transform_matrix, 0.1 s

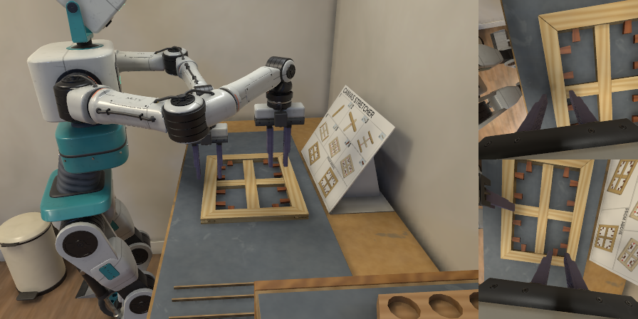R 540 -320 153, 0 0 -100, 96 -27 0, 30. L 373 -155 58, 0 0 -100, 96 -27 0, 56. Base. Camera 178 -1150 613, 26 86 -45, 95 -30 -3
right matrix: 0.275 0.962 -0.001 0.540 0.962 -0.275 0.000 -0.320 0.000 -0.001 -1.000 0.153; gripper: 0.030
left matrix: 0.266 0.964 -0.002 0.373 0.964 -0.266 -0.004 -0.155 -0.004 -0.001 -1.000 0.058; gripper: 0.056
base: 0.000 0.000 0.000

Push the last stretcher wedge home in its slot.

right matrix: 0.275 0.962 -0.001 0.539 0.962 -0.275 0.000 -0.319 0.000 -0.001 -1.000 0.153
left matrix: 0.266 0.964 -0.002 0.373 0.964 -0.266 -0.004 -0.156 -0.004 -0.001 -1.000 0.054
